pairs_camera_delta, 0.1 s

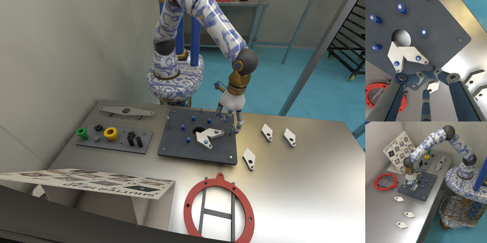R 175 -4 677, -3 68 73, 100 0 5, 31, tips 0 -2 142, 6 7 144, -52 30 151. Base. Camera 620, -1 -68 -73

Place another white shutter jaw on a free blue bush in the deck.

position x=-2 y=+1 z=+0 grip=+6 thumb thumb_x=+0 thumb_y=+8 thumb_z=-5 index index_x=-7 index_y=-9 index_z=-6 middle middle_x=-11 middle_y=+7 middle_z=-2 | base forward=+0 left=+0 turn_left=+0.0
